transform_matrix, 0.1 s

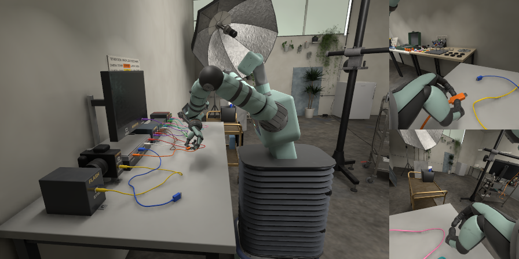R 444 -409 140, 29 -40 -87, -82 -58 0, 0, tips 14 32 90, 15 48 92, 5 36 62. L 458 268 97, 44 52 -74, 76 -66 -1, 3, tips 15 -28 91, 16 -48 92, 6 -38 53. Base. Camera 346 1099 423, 10 -96 -27, -99 -10 -2
right matrix: 0.500 -0.817 0.287 0.444 -0.711 -0.577 -0.403 -0.409 0.494 -0.002 -0.869 0.140; gripper: 0.000; thumb: 0.014 0.032 0.090; index: 0.015 0.048 0.092; middle: 0.005 0.036 0.062
left matrix: 0.489 0.755 0.436 0.458 0.551 -0.656 0.516 0.268 0.676 -0.012 -0.737 0.097; gripper: 0.003; thumb: 0.015 -0.028 0.091; index: 0.016 -0.048 0.092; middle: 0.006 -0.038 0.053
base: 0.000 0.000 0.000

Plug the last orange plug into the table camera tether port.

right thumb: 0.015 0.032 0.091; index: 0.015 0.047 0.092
left matrix: 0.563 0.643 0.519 0.491 0.463 -0.766 0.446 0.294 0.684 -0.011 -0.729 0.101; gripper: 0.000; thumb: 0.018 -0.050 0.074; index: 0.020 -0.027 0.075; middle: 0.006 -0.037 0.053
